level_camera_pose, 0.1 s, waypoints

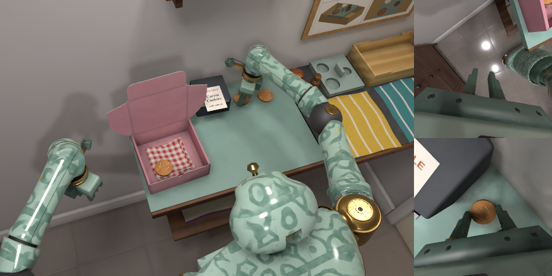R 187 1127 857, -12 99 3, 23 0 97, 56. L -277 1010 418, 0 100 0, 91 0 -41, 24. Base. Camera 1145, 5 86 51, 100 -5 0
R547782464488599503523500597056 L431753354500600500591500459024 B500500500

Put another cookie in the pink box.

R549772462487599504524499597055 L431753354500600499592499460024 B500499500
